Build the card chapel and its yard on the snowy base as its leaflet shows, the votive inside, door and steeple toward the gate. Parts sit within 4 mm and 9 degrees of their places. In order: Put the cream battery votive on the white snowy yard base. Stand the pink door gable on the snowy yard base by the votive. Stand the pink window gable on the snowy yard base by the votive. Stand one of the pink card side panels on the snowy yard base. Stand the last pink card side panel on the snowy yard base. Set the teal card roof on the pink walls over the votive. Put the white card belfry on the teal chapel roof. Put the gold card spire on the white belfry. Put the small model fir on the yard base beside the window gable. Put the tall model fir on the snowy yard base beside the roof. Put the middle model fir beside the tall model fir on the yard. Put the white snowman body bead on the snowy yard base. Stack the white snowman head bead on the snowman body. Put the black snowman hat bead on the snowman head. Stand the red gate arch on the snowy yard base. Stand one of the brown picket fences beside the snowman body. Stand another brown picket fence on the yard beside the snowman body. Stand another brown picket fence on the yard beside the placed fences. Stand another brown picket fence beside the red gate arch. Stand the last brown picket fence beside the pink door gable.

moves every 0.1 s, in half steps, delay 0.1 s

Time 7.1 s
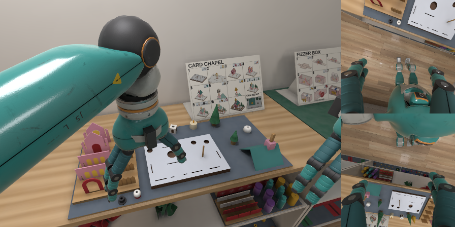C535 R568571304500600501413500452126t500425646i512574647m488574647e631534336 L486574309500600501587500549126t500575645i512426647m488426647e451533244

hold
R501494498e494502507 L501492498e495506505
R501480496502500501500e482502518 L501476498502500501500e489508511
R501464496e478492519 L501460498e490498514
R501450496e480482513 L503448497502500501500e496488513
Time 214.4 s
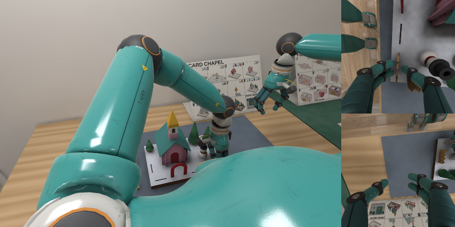C535 R589602400501600500402501479042t500470645i512529647m488529647e646540352 L536636367501600495474505597015t500517646i512484647m488484646e481532347

L500492500
L500476500
L498460500
L495450497
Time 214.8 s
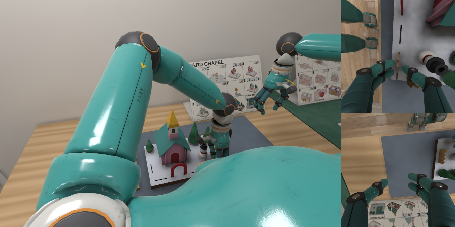C535 R589602400501600500402501479042t500470645i512529647m488529647e646540352 L536633367501600496474505597016t500517646i512484647m488484646e481531347

L482444489
L462440480
L445438472
L432436465502500500500
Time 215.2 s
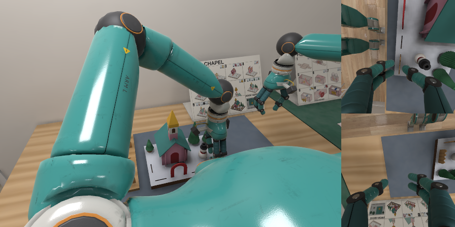C535 R589602400501600500402501479042t500470645i512529647m488529647e646540352 L530620364501600496474504597016t500517646i512484647m488484646e474522344

L426436465
L423436469
L419442478500502502500
L413448493
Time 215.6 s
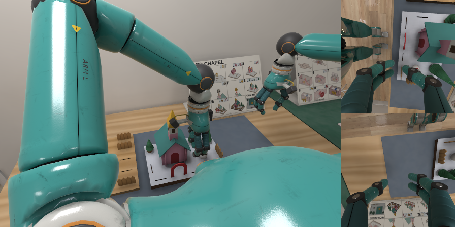C535 R589602400501600500402501479042t500470645i512529647m488529647e646540352 L514606357501600497475503597016t500517646i512484647m488484646e458509334

L408458512
L406470530
L409482545500500500500e445508472
L414492557e455516483
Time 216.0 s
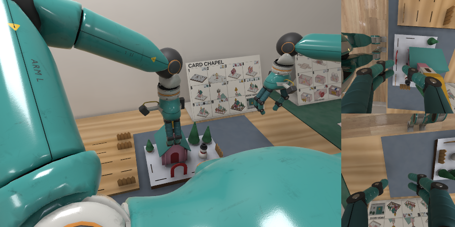C535 R589602400501600500402501479042t500470645i512529647m488529647e646540352 L493598361501600497475503597016t500517646i512484647m488484646e439507324

L418496564501502502500e463524493
L420500567e469526499
L420500567502500500500e477524501
L420504567502500500500
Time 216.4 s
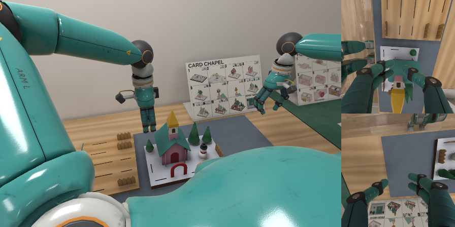C535 R589601400501600500402501479042t500470645i512529647m488529647e646539352 L475597375500600498476502597016t500517646i512484647m488484646e431511322

L422506567
L423518563
L431532555502500500500
L445546546
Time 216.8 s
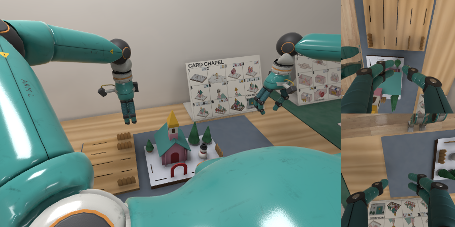C535 R589602400501600500402501479042t500470645i512529647m488529647e646539352 L457600389501600498476502597016t500517646i512484647m488484646e427519324

L460564536504500501500
L472584522
L483594512
L494598507e504544524
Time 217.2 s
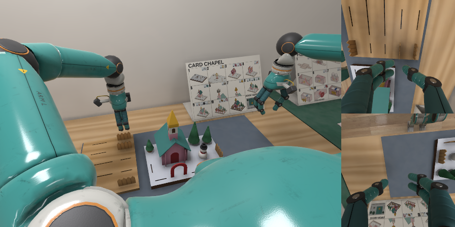C535 R589602400501600500402501479042t500470645i512529647m488529647e646539352 L449615396500600500476500597016t500517646i512484647m488484646e426529329

L500590502
L500576498
L500554500
L500540498
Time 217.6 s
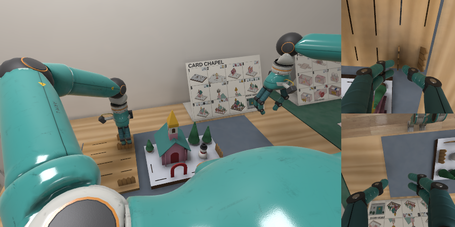C535 R589601400501600501402501479042t500470645i512529647m488529647e646540352 L449634396500600500476500597016t500517646i512484647m488484646e427538334

L500524500
L500510500
hold
hold
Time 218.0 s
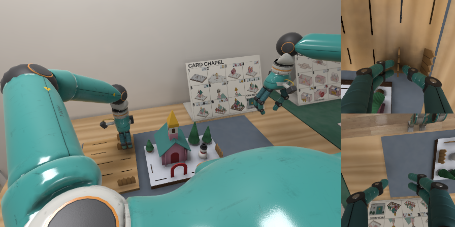C535 R589601400501600500402501479042t500470645i512529647m488529647e646540352 L449638396500600500476500597016t500517646i512484647m488484646e427542335

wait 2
Lt500495500i500505500m500504500
hold
Lt500495500i500505500m500504500
Lt500495500i500506500m500504500
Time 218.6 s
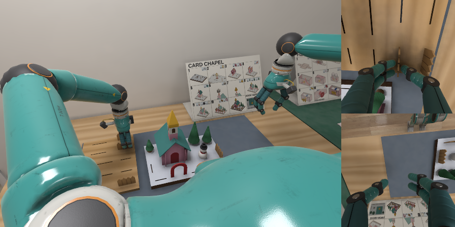C535 R589602400501600500402501479042t500470645i512529647m488529647e646540352 L449638396500600500476500597009t500513646i512488647m488487646e427542335

Lt500495500i500506500m500504500
Lt500495500i500506500m500504500
Lt500497500i500505500m500505500
Lt500500499i500501499m500505500
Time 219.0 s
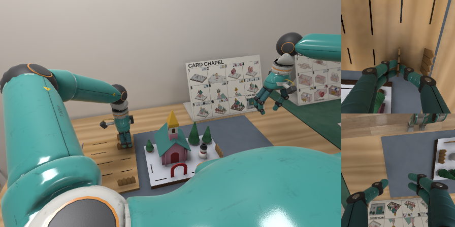C535 R589602400501600500402501479042t500470645i512529647m488529647e646540352 L449638396500600500476500597001t500509646i512492648m488491646e427542335

Lt500498499i500503499m500501500
Lt500492496i500507497m500503498
Lt500485493i500511495m500506496
Lt500483492i500513494m500510495
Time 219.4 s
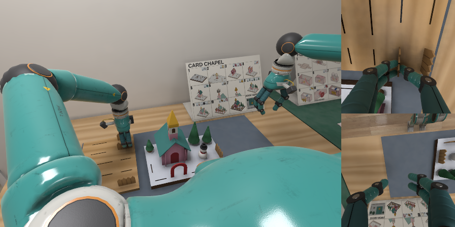C535 R589602400501600500402501479042t500470645i512529647m488529647e646540352 L449638396500600500476500597000t500509646i512493647m488492647e427542335

Li500514494
hold
L500494500
L500484500
